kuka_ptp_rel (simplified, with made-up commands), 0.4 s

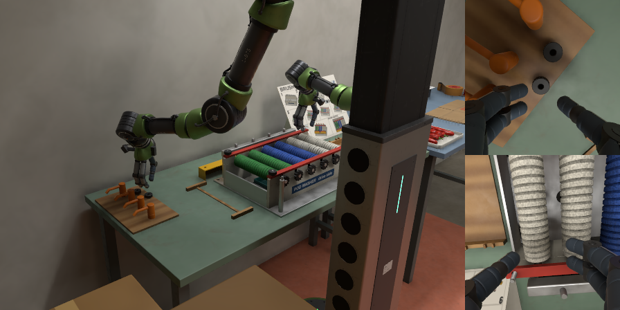R joints 2 -9 112 -41 -98 -99, 403 -300 165, 0 0 -100, 0 100 0, 53, tips 0 -35 145, 12 35 147, -12 35 147. L joints 25 17 64 41 -80 89, 555 360 67, 0 0 -100, 51 -86 0, 34, tips 0 26 145, 12 -25 146, -12 -25 147. Torso joints 772. Base. Camera -655 990 719, 71 -59 -39, -65 -76 0

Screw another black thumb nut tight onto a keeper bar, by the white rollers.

R: GRIP(53.4)
L: PTP_REL {A1 -0.03, A2 1.26, A3 -5.72, A4 0.63, A5 3.38, A6 -2.97}
L: GRIP(33.8)
